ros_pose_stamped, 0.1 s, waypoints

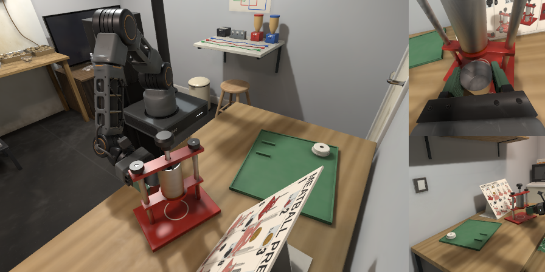R 418 -353 80, 96 3 -28, 3 -100 1, 55. Base. Camera 811 -605 545, -52 62 -58, 78 62 -4
pose: {position: {x: 0.4177, y: -0.3527, z: 0.0801}, orientation: {x: -0.799, y: -0.013, z: -0.601, w: 0.007}}
gripper: {position: 0.0546}
base: {forward: 0.0000, left: 0.0000, turn_left: 0.000}

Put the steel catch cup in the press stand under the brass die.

pose: {position: {x: 0.4446, y: -0.3521, z: 0.0578}, orientation: {x: -0.799, y: -0.016, z: -0.601, w: 0.009}}
gripper: {position: 0.0446}
base: {forward: 0.0011, left: 0.0000, turn_left: 0.001}
